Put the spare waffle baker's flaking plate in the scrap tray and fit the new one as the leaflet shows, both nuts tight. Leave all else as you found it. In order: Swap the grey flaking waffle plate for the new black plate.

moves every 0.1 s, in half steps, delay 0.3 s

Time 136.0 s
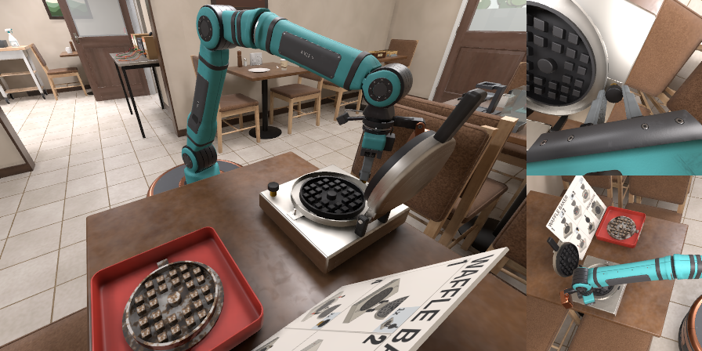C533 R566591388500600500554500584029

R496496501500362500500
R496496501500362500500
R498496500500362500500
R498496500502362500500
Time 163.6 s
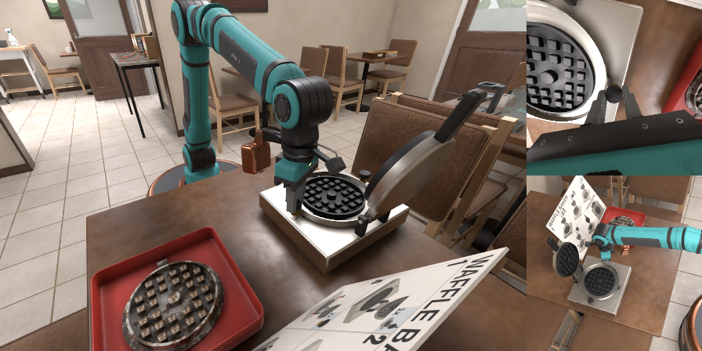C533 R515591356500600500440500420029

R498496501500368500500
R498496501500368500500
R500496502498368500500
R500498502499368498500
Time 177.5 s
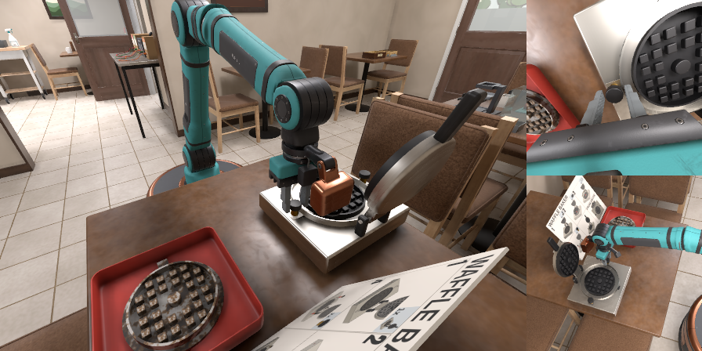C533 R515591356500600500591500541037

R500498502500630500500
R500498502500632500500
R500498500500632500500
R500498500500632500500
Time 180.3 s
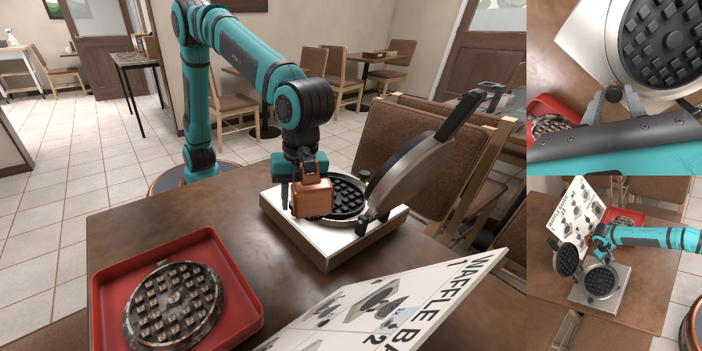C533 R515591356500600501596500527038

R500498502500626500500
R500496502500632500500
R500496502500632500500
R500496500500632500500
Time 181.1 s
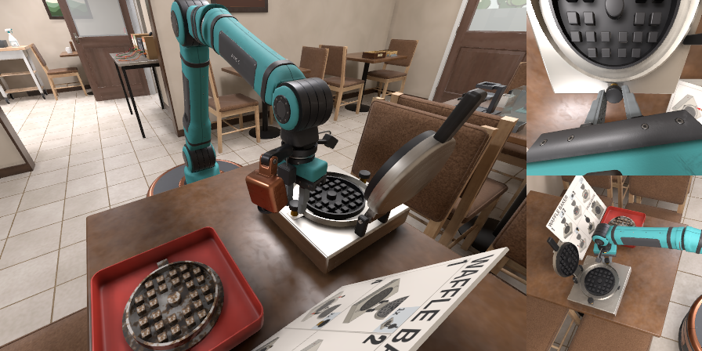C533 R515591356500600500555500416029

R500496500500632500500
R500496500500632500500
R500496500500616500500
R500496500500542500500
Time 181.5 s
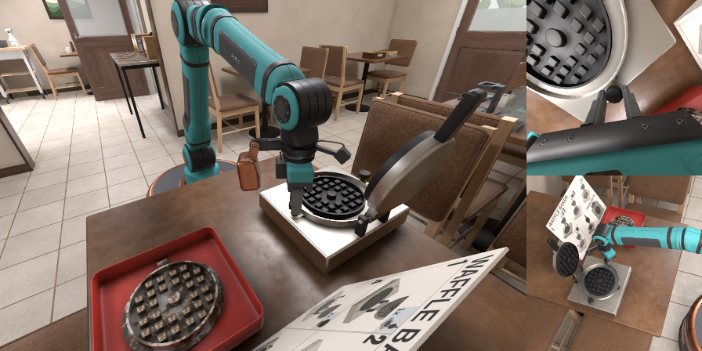C533 R515591356500600500478500402029

R500496500500458500510
R500496500500398500509
R500498500500374500500
R500498502500368500500
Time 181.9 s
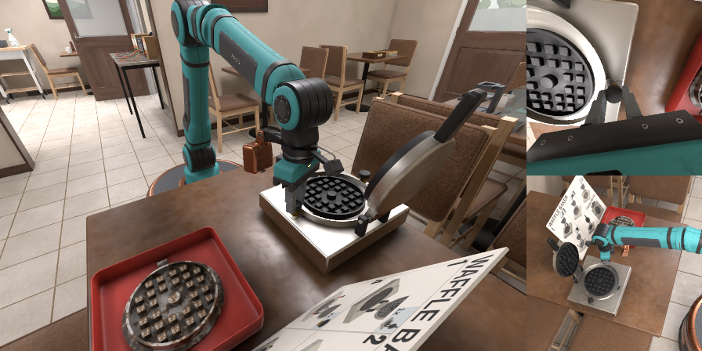C533 R515591356500600500453500412038

R500498502500368500500
R500498502498368500500
R498498501499368498500
R498498501500368498500
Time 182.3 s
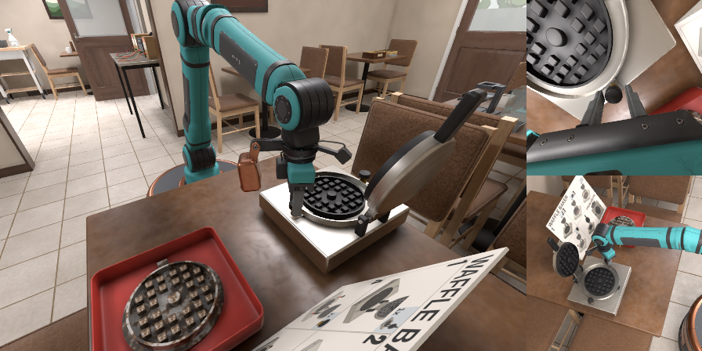C533 R515591356500600500520500402038

R498496501500368500500
R500496502500368500500
R500496502498368500500
R500498502498368500500
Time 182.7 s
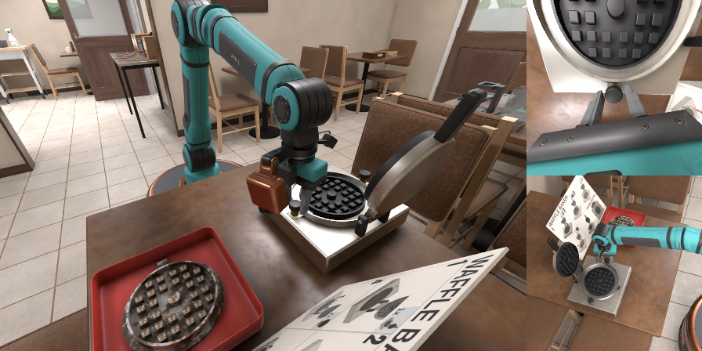C533 R515591356500600501584500446038

R498498501500384500500
R498498501500458500500
R498498501500542498483
R500498502500604498500
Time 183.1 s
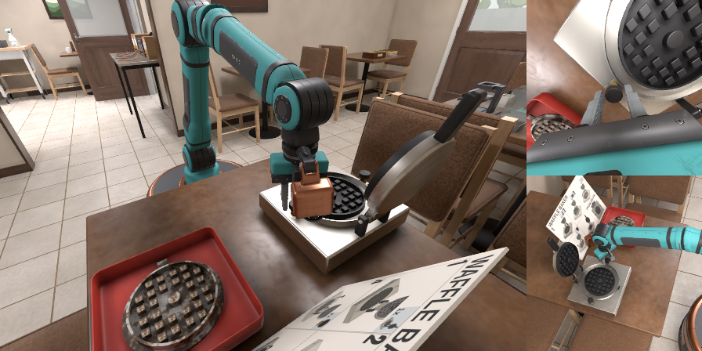C533 R515591356500600500598500522038

R500496502500626500500
R500496502500632500500
R500496502500632500500
R500496502500632500500
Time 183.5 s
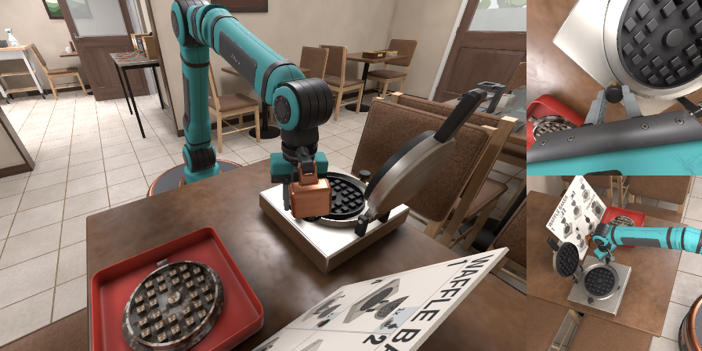C533 R515591356500600500598500481029

R500496502500632500500
R500496500500632500500
R500496500500632500500
R500496500500632500500
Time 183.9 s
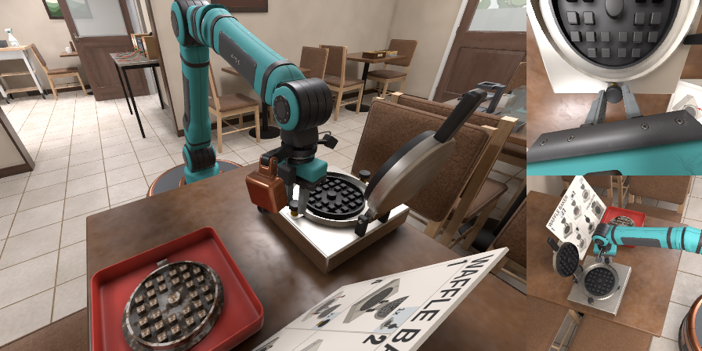C533 R515591356500600500555500416029

R500496500500632500500
R500496500500632500500
R500496500500624500500
R500496500500586500500
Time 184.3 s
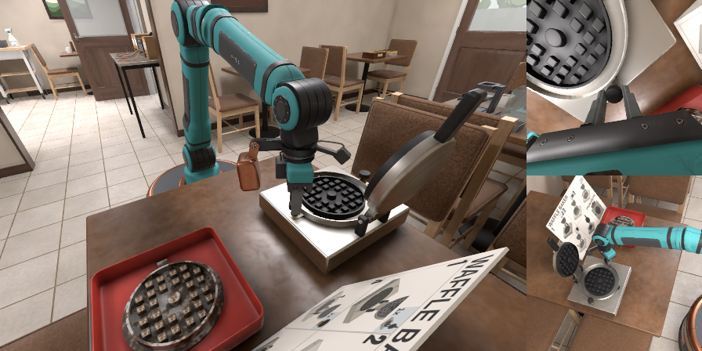C533 R515591356500600500478500402029

R500496500500544500500
hold
hold
hold
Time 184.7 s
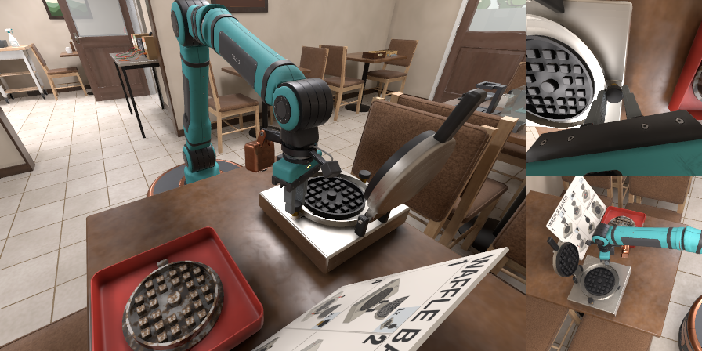C533 R515591357500600500429500430029

R500496500500456500510
R500496500500410500509
R500496500500378500500
R500498502500370500500
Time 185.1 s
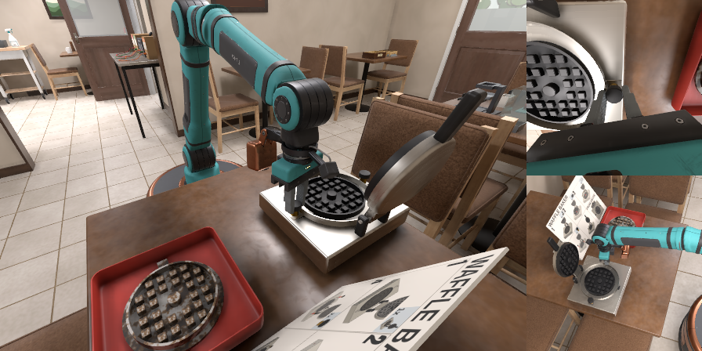C533 R515591356500600500432500427032

R500498502499368498500
R500498502499368498500
R498498501500368500500
R498498501500368500500
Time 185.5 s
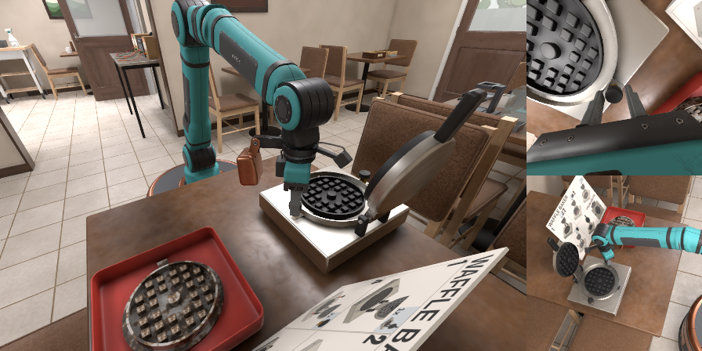C533 R516591356500600500500500400038

R500498502500368500500
R500496502498368500500
R500496502498368500500
R498498501498368500500
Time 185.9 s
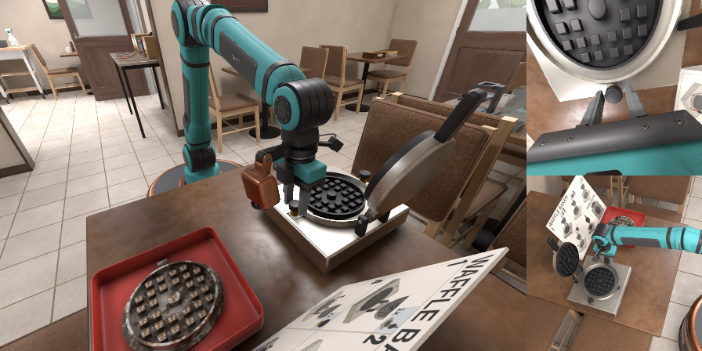C533 R515591356500600501572500431038

R498498501500370500500
R498498501500384500500
R500496502500458498500
R500498500500542498483
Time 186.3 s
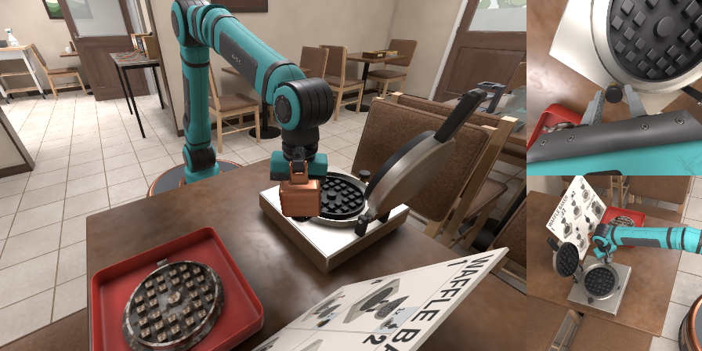C533 R515591356500600500600500504038

R498498500500604500500
R500498500500626500500
R500498502500632500500
R500498500500634500500
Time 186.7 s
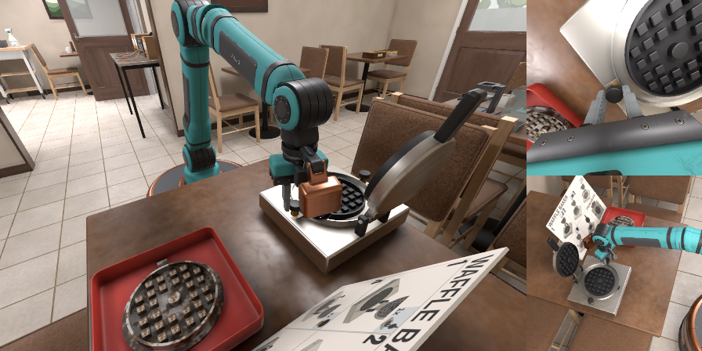C533 R515591356500600500600500492029

R500498500500634500500
R500498500500632500500
R500498500500634500500
R500498502500482500500
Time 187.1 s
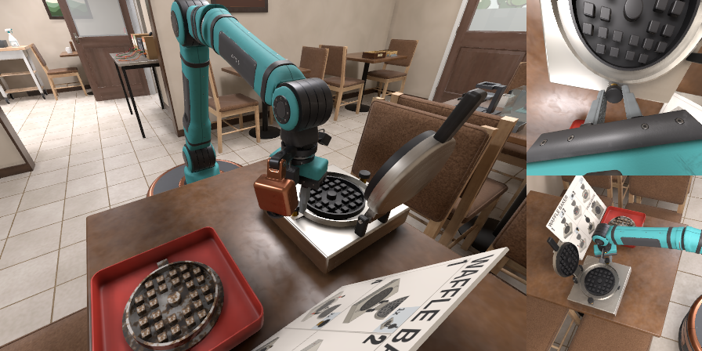C533 R515591356500600500571500429029

hold
hold
hold
hold
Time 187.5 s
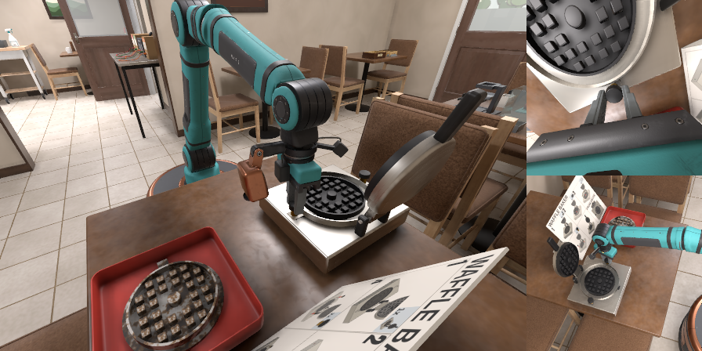C533 R515591356500600500546500411029

R498498500498520500500
R498498500498542500500
R498498500498562500500
R500498500500564500500
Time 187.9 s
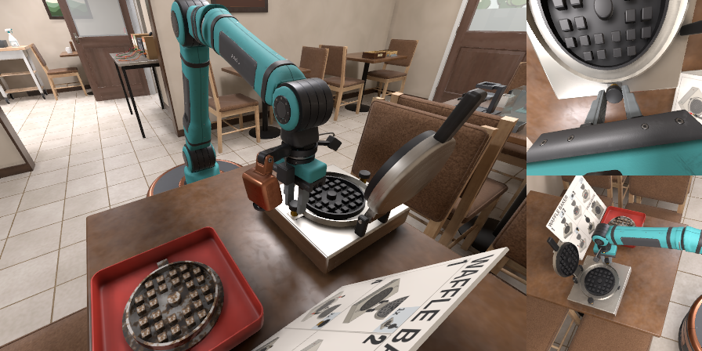C533 R515591356500600501560500420029

R500498502500546500500
R500498502500526500500
hold
hold
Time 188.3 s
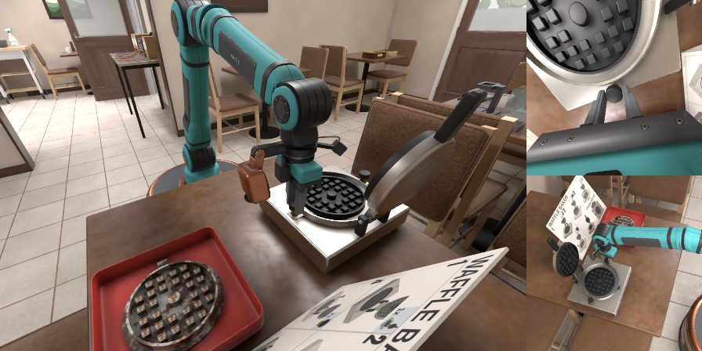C533 R515591356500600500531500405029

hold
R500498500500502500514
hold
hold
hold
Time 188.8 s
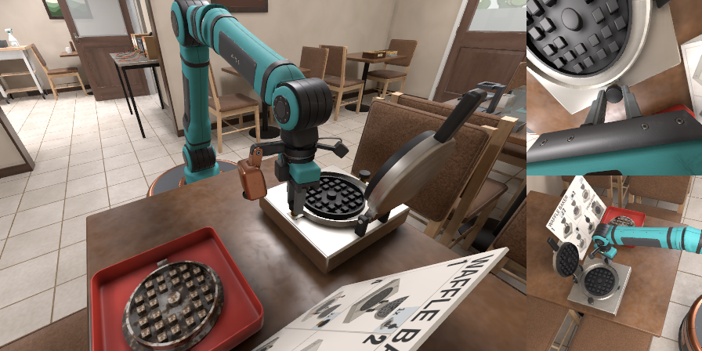C533 R515591356500600500528500404029

hold
hold
R498484501
R498472501500498500500
R500460502500488500500
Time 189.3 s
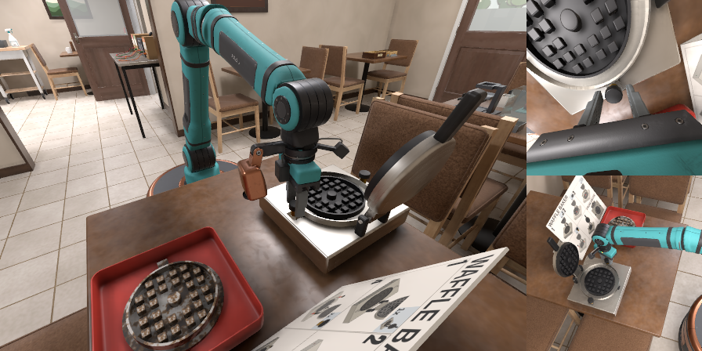C533 R515591356500600500527500404043

R497458505500474500500
R492454516500452500500
R482448530500430500500
R471442548500410500500
